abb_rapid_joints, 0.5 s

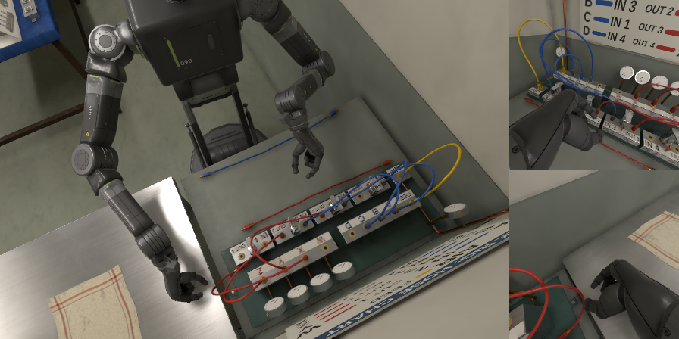R joints 61 33 -60 63 48 -50 93, 692 -226 114, 31 61 -73, 69 -67 -27, 11, tips 15 29 124, 15 65 125, 6 43 74, -10 40 66, -22 39 60. L joints 20 34 -28 128 6 -83 101, 483 180 185, 50 -48 -72, -69 -72 0, 13, tips 15 -27 124, 15 -66 125, 7 -43 74, -10 -40 66, -21 -39 60. Torso joints 390. Base. Camera 775 -21 1076, -37 7 -93, 34 94 -7
T_ROB_R: MoveAbsJ [60.6,32.6,-60.4,62.5,47.8,-49.5,92.6], vmax, fine, tool0;
T_ROB_R: g_MoveTo 10.6;
T_ROB_R: Set_thumb [14.8,28.5,124.5];
T_ROB_R: Set_index [15.0,65.0,125.5];
T_ROB_R: Set_middle [5.9,43.3,73.9];
T_ROB_R: Set_ring [-10.1,39.8,66.2];
T_ROB_R: Set_little [-21.6,39.0,59.9];
T_ROB_L: MoveAbsJ [19.8,33.8,-27.5,128.1,5.7,-83.3,101.3], vmax, fine, tool0;
T_ROB_L: g_MoveTo 12.8;
T_ROB_L: Set_thumb [15.3,-27.1,123.9];
T_ROB_L: Set_index [15.1,-66.5,125.3];
T_ROB_L: Set_middle [6.7,-43.3,73.6];
T_ROB_L: Set_ring [-9.7,-40.3,65.9];
T_ROB_L: Set_little [-21.5,-39.3,59.7];
Set_torso [390.0];
Set_base [0.0,0.0,0.0];

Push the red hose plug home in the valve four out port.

T_ROB_R: MoveAbsJ [60.6,28.2,-61.2,57.2,46.0,-48.1,92.4], vmax, fine, tool0;
T_ROB_R: Set_thumb [14.8,28.6,124.5];
T_ROB_R: Set_index [14.7,64.4,125.1];
T_ROB_R: Set_middle [5.7,43.4,74.1];
T_ROB_R: Set_ring [-10.1,39.8,66.3];
T_ROB_R: Set_little [-21.4,39.3,59.1];
T_ROB_L: MoveAbsJ [19.8,33.7,-27.6,128.1,5.7,-83.2,101.3], vmax, fine, tool0;
T_ROB_L: g_MoveTo 12.9;
T_ROB_L: Set_thumb [15.8,-26.4,123.9];
T_ROB_L: Set_index [15.1,-66.2,125.7];
T_ROB_L: Set_middle [6.7,-43.4,73.8];
T_ROB_L: Set_ring [-9.7,-40.4,65.8];
T_ROB_L: Set_little [-21.3,-39.3,59.8];
Set_base [-0.1,-0.2,0.0];
